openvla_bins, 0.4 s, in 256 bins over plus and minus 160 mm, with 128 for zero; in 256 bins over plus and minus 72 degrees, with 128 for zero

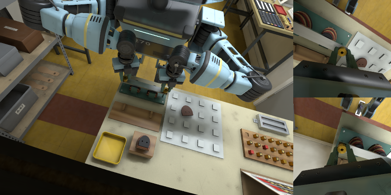R -107 -98 724, -15 53 84, 93 -20 30, 25. L 96 -41 724, -13 53 84, 99 5 13, 25. Base. Camera 650, 15 -53 -84

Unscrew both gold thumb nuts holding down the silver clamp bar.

128 128 128 142 80 51 36 128 128 128 140 79 52 38 128 128 128
